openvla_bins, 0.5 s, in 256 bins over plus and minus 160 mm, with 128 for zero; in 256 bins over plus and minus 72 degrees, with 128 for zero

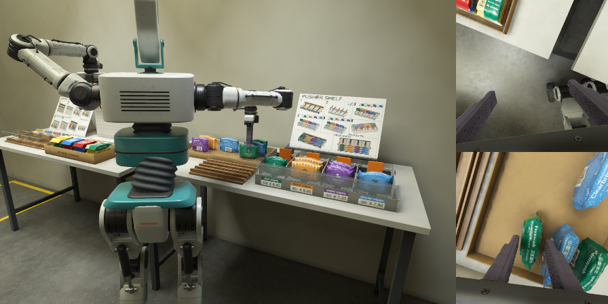R 116 -42 1625, -2 96 30, 20 -29 94, 46. L -652 -220 1472, -2 95 30, 100 -1 8, 128. Base. Camera 531, 2 -95 -30

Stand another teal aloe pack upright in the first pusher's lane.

128 144 133 128 128 128 91 128 128 128 128 128 128 255 128 128 128
